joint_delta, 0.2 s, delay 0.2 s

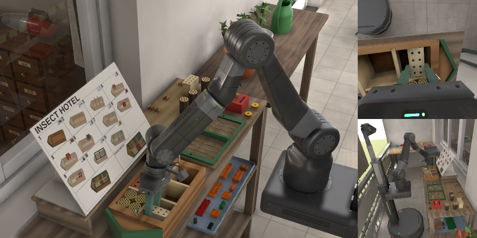R joints -46 42 90 15 38 37, 437 355 917, 1 24 -97, 3 97 24, 37. Torso joints 492. Base. Camera -94 1282 1995, 35 -74 -58, -90 -43 0

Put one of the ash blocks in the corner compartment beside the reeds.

R500499500500501500515 B500500500
